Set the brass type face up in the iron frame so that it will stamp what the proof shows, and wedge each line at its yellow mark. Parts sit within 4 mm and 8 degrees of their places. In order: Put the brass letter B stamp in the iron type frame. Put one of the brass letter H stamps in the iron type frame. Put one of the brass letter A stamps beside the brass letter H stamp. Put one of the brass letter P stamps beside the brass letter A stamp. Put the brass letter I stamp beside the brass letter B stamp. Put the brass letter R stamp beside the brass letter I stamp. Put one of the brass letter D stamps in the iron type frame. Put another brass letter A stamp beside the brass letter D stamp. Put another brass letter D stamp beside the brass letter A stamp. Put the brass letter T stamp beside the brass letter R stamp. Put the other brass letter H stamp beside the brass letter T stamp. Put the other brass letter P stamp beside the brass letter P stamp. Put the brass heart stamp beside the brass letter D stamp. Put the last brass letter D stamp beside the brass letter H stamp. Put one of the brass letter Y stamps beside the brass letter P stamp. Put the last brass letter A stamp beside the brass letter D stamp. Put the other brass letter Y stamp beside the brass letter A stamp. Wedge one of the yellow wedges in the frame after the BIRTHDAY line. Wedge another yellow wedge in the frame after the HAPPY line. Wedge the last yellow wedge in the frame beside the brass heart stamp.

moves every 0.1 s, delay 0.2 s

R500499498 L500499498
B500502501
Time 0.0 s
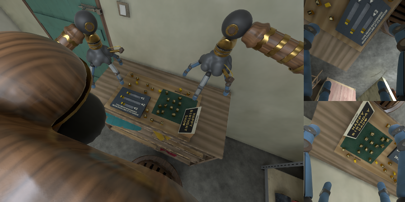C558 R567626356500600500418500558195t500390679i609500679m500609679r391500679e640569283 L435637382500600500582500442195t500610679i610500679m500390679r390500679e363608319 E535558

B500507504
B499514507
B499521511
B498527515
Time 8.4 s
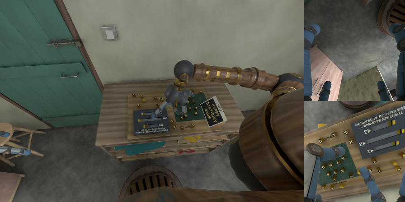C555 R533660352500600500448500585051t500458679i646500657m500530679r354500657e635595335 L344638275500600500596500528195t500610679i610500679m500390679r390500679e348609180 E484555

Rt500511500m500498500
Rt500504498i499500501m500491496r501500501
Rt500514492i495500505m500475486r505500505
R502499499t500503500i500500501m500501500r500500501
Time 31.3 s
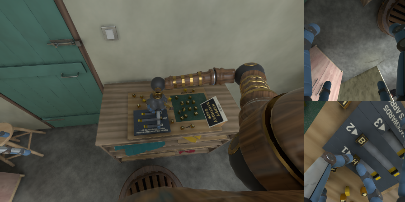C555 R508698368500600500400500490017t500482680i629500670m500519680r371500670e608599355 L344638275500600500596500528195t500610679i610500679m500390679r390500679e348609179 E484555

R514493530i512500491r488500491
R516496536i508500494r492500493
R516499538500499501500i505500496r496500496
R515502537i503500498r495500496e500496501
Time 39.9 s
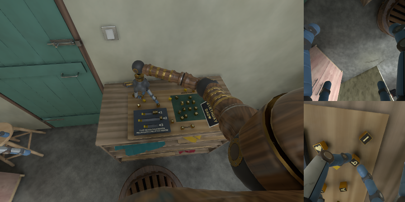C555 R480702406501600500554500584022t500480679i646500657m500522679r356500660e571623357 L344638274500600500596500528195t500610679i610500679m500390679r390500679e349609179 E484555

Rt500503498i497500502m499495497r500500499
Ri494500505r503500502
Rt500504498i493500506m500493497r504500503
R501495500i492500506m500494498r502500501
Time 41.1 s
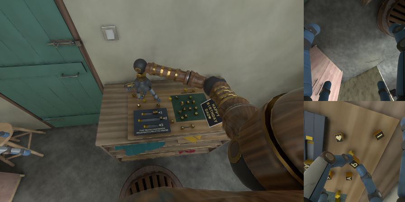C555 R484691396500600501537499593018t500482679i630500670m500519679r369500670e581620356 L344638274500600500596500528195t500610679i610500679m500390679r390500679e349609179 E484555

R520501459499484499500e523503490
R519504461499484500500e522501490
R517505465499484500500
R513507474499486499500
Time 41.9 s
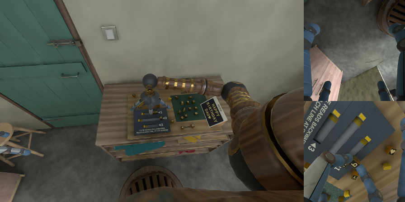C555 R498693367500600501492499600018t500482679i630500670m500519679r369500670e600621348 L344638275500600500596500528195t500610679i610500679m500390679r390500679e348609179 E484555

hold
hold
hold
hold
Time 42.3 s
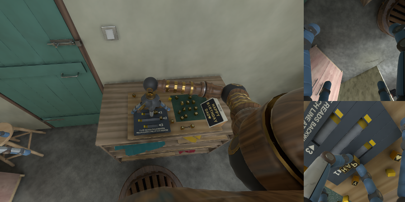C555 R498697366500600500490500599018t500482679i630500670m500519679r369500670e601623347 L344638275500600500596500528195t500610679i610500679m500390679r390500679e348609179 E484555

R502501500
R503503500
R503504500
R502505500
R503505500m501494497
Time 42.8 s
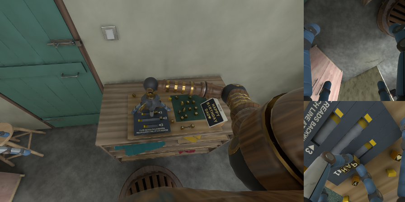C555 R499698367500600500490500599018t500482679i630500670m500519679r369500670e601624347 L344638275500600500596500528195t500610679i610500679m500390679r390500679e348609179 E484555

R503503499
R502501499
hold
hold
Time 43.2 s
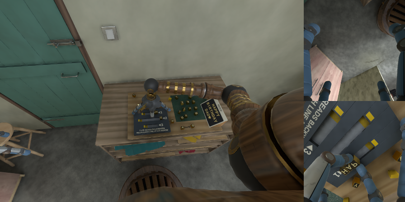C555 R499700367500600500490500599018t500482679i630500670m501519679r369500670e601624346 L344638275500600500596500528195t500610679i610500679m500390679r390500679e348609179 E484555

R501500499t500503499m500496498r495500497
Rt500501499m500498499r498500499
Rt500499500m500501500r501500500
R501498500t500499500m500501500r502500501
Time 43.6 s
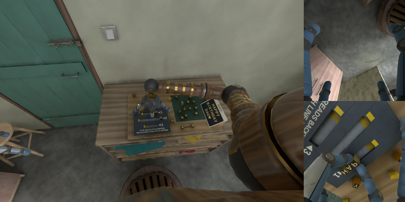C555 R499700367500600500490500599018t500481679i630500670m501519679r367500669e601624346 L344638275500600500596500528195t500610679i610500679m500390679r390500679e348609179 E484555

R501492500t500498500m500502500r502500501
R501487500500499500500t500498500m500503500r503500502e499492506
R497487504500494500500t500497500i503500498r500500501
R492488510500489500500i509500493r492500494
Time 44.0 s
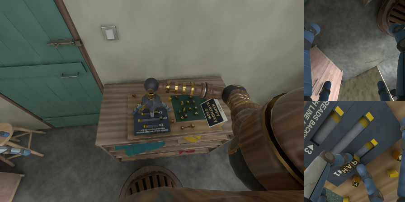C555 R499698367500600500490500599022t500480679i630500670m501521679r369500670e601624346 L344638275500600500596500528195t500610679i610500679m500390679r390500679e348609179 E484555

R484490519500486500500i512500491m499501500r487500490
R479492527500483500500i512500491r489500491
R474495531500482500500i509500493r490500492e470482522
R472497533500483500500r491500492e467483521
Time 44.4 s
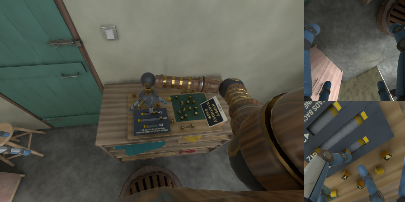C555 R494694373500600500472500596026t500477679i638500664m501523679r365500667e597619352 L344638275500600500596500528195t500610679i610500679m500390679r390500679e348609179 E484555

R471497535501483501500r492500493e465485519
R472499535501483501500r495500496e465487516
R472500535501483501500i501500499r496500496e463488514
R472501534501482501500e461489512
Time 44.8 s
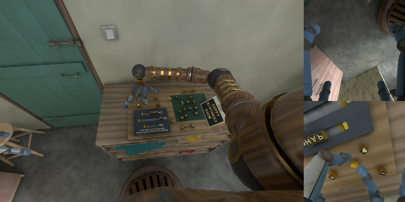C555 R483693386501600500450501587027t500477679i645500658m500523679r358500661e583611361 L344638275500600500596500528195t500610679i610500679m500390679r390500679e349609179 E484555

R473503532501482501500r499500499e462491509
R477506528501483501500e464493507
R484509521501485500500e472498503
R490509514501488500500e480501500
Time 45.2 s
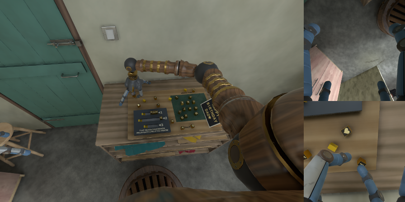C555 R468694403500600499426501567027t500477679i646500658m500523679r354500657e566606366 L344638274500600500596500528195t500610679i610500679m500390679r390500679e349609179 E484555

R496506506501493501500e490501500
hold
hold
R502500499
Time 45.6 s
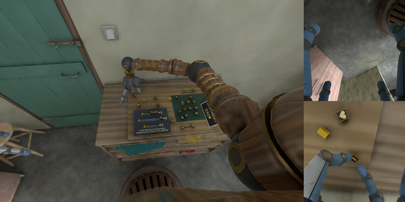C555 R464697408500600499417501555027t500477679i646500658m500523679r354500657e558605367 L345638274500600500596500528195t500610679i610500679m500390679r390500679e349609179 E484555

hold
hold
R501506499
R501512499t500503500m500496500
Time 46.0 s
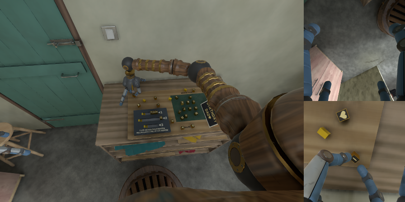C555 R464697408500600500417500555027t500477679i646500658m500523679r354500657e558605367 L344638274500600500596500528195t500610679i610500679m500390679r390500679e349609179 E484555

R501512499t500505500m500494500
R501509499t500505500
R501505499t500505500m500494500
Rt500502499m500496498r501500501
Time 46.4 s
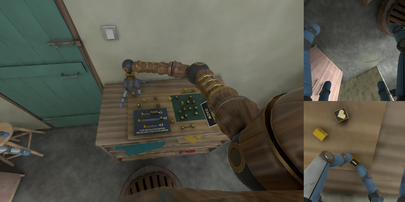C555 R464702408500600500417500555020t500480679i646500658m500520680r354500657e557607366 L344638274500600500596500528195t500610679i610500679m500390679r390500679e349609179 E484555

Rt500504498i494500505m500493496r506500505
Rt500504497i493500506r507500506
Rt500506497i492500506m500492496r508500506
R502495499i492500506r508500506
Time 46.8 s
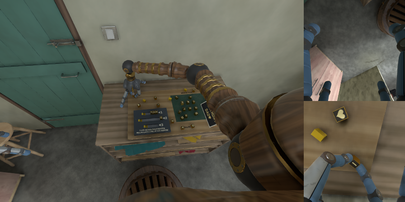C555 R464703408500600500417500555018t500481679i644500660m500519680r357500660e557608366 L344638274500600500596500528195t500610679i610500679m500390679r390500679e349609179 E484555

R502489498i492500506r508500506
R506480494501504500500i493500505r507500505
R511474488500509500500e516492502
R519474479500513500500t500505498i496500502r504500502e526492501
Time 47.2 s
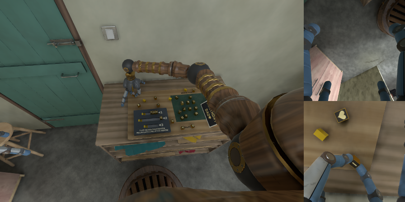C555 R464700408500600500417500556018t500482679i634500667m500519680r366500667e558607366 L344638274500600500596500528195t500610679i610500679m500390679r390500679e349609179 E484555

R526480471500515500500
R532487465499515500500
R534492463499515500500e538509489
R535496462499516500500e537509487
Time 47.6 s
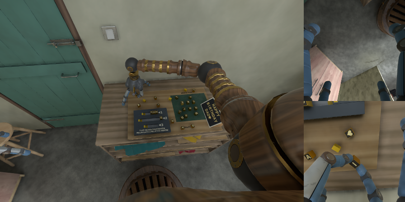C555 R473690398500600501430499572018t500482679i629500670m500519680r371500670e570605366 L344638274500600500596500528195t500610679i610500679m500390679r390500679e349609179 E484555

R534499461499516500500e536511485
R534501461499515499500e535514482
R535500461499515499500e534513480
R535501461499515500500e534512478
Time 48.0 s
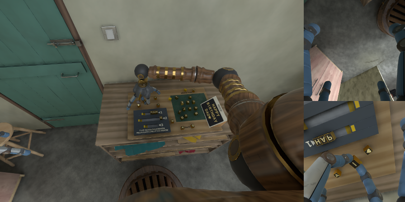C555 R488689381499600501449498586018t500482679i629500670m500519680r371500670e588610360 L344638274500600500596500528195t500610679i610500679m500390679r390500679e349609179 E484555

R534502462499515500500e533513477
R532504464499516499500e529514476
R529506468499515499500e525514476
R522507476499513499500e518512480
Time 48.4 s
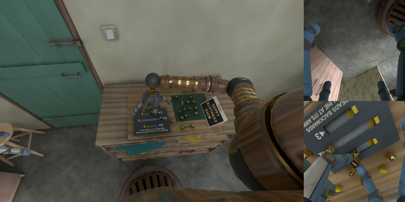C555 R502689365499600501471498596018t500482679i629500670m500519680r371500670e604615350 L344638275500600500596500528195t500610679i610500679m500390679r390500679e348609179 E484555

R514509484499511500500e511511485
R507513492499506500500
R503516498499502499500
R501511499
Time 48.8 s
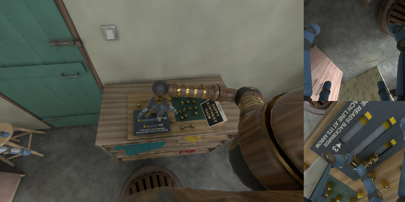C555 R510692356500600501488499599018t500482679i629500670m500519680r371500670e613621340 L344638275500600500596500528195t500610679i610500679m500390679r390500679e348609179 E484555

hold
hold
hold
R503501500
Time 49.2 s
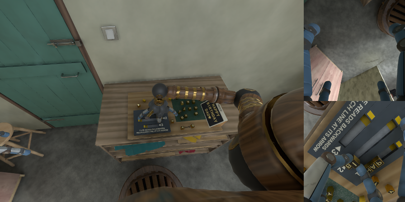C555 R511697355501600500490500599018t500482679i629500670m500519680r371500670e613623339 L344638275500600500596500528195t500610679i610500679m500390679r390500679e348609179 E484555

R503503500
R503505500500500501500
R502506499
R503504499
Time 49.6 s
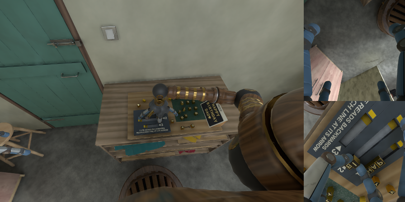C555 R511698356501600500490500599018t500482679i629500670m500519680r371500670e614623339 L344638275500600500596500528195t500610679i610500679m500390679r390500679e348609179 E484555

R503502500
hold
hold
hold
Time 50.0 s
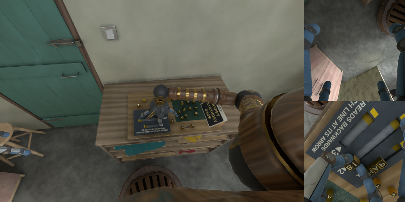C555 R512700356500600500490500599018t500482679i629500670m500519680r371500670e614624337 L344638275500600500596500528195t500610679i610500679m500390679r390500679e348609179 E484555

R502500499t500503499m500496499
R502501499t500501500m500499500
R501500500t500499500m500501500
R501497500t500498500m500501499
R501492499t500497499m500502499
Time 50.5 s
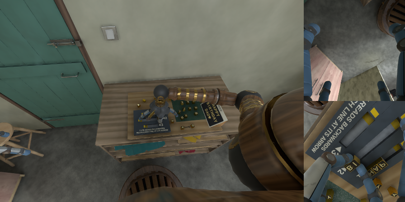C555 R512700356500600500490500599019t500481680i629500670m500520680r371500670e615624337 L344638275500600500596500528195t500610679i610500679m500390679r390500679e348609179 E484555

R502488499t500497499m500503499
R508486498t500496500i503500498m500504500r497500498
R516487496t500498500i510500494m500502500r490500494
R527490494500499500500i511500492r489500492e523487489
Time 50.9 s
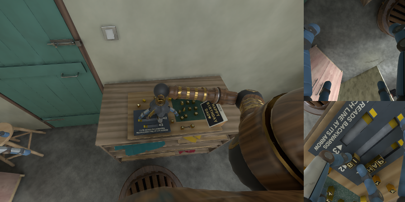C555 R513697356500600500490500599024t500478679i629500670m500522679r371500670e615623338 L344638275500600500596500528195t500610679i610500679m500390679r390500679e348609179 E484555

R537494493i511500492r488500491e531485482
R541499492i508500494e534487476
R539505492500499500500i506500495r494500495
R530509494
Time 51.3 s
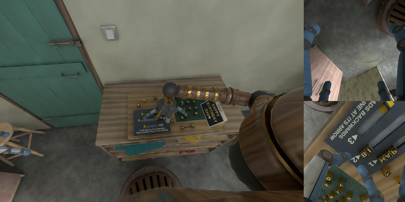C555 R525693353500600500489500599027t500476679i641500662m500524679r359500661e625618332 L344638275500600500596500528195t500610679i610500679m500390679r390500679e348609179 E484555

R520511496
R510507498i501500499r499500499
Ri501500499
hold
